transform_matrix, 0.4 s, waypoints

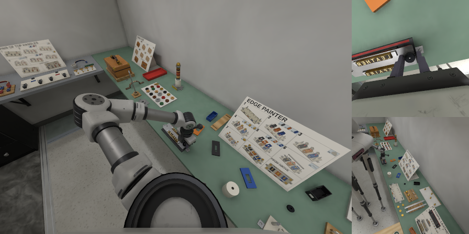R 595 -56 40, 0 0 -100, -80 -60 0, 33. Base. Head 0 49. Camera 248 0 685, 66 0 -75, 0 -100 0
matrix: 0.600 -0.800 0.000 0.595 -0.800 -0.600 -0.003 -0.056 0.003 0.002 -1.000 0.040; gripper: 0.033
base: 0.000 0.000 0.000
head: 0.000 0.852

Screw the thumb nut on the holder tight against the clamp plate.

matrix: 1.000 0.017 0.005 0.595 0.017 -1.000 -0.010 -0.056 0.005 0.010 -1.000 0.040
head: -0.001 0.851
